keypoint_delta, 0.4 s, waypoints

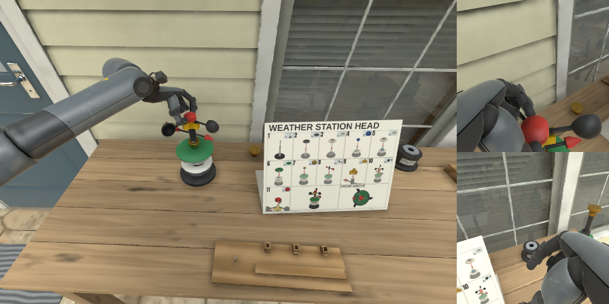R 590 320 318, -47 82 33, 67 9 74, 31, tips 17 14 124, 26 78 125, 6 43 75, -13 40 66. L -121 385 553, 45 88 -16, -23 -6 -97, 19, tips 17 -22 107, 26 -70 109, 6 -44 67, -13 -40 59. Base. Head 5 44. Camera 1402, 0 69 72, 100 0 0

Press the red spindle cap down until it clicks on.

R500500500t500500500i500500500m500501499r500500499 L499496499505501514497500486t501496499i500507498m500499496r500499498 B500500500
